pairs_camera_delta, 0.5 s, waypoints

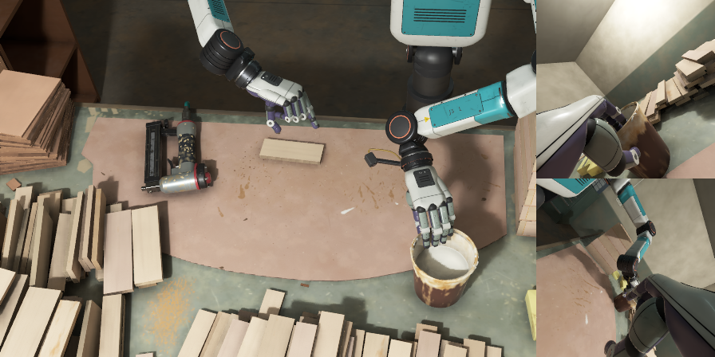R 59 -113 1513, 29 84 47, 89 -5 -46, 46, tips 15 3 122, 15 92 122, 6 36 87, -9 31 78, -18 32 70. L 316 115 1430, 17 92 35, -11 -34 93, 34, tips 15 -23 122, 21 -72 123, 4 -72 123, -12 -73 120, -27 -74 107. Camera 1323, -10 -62 -78

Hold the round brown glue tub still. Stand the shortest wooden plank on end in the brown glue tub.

R: position x=+18 y=+1 z=+55 rotation rx=-12.6 ry=-20.8 rz=-22.2 grip=+1 thumb thumb_x=+0 thumb_y=+0 thumb_z=+0 index index_x=+0 index_y=+0 index_z=+0 middle middle_x=+0 middle_y=+0 middle_z=-1 ring ring_x=+0 ring_y=+0 ring_z=+0 little little_x=+0 little_y=+0 little_z=+0 | L: grip=+1 thumb thumb_x=+0 thumb_y=+1 thumb_z=+0 index index_x=+0 index_y=+0 index_z=+0 middle middle_x=+0 middle_y=+0 middle_z=+0 ring ring_x=+0 ring_y=+0 ring_z=+0 little little_x=+0 little_y=+0 little_z=+0
